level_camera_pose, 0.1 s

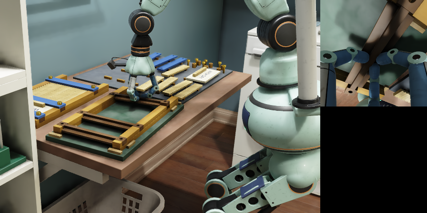R -48 508 1304, 0 100 -3, 44 3 90, 13, tips 0 -17 133, 11 7 132, -10 8 132. Base. Camera 550, 2 38 93, 100 -4 0
R488627576500600497544503590013t500500500i500500500m500500500 B500500500

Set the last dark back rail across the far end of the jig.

R488628576498600498544503590009t500503499i499498499m500498499
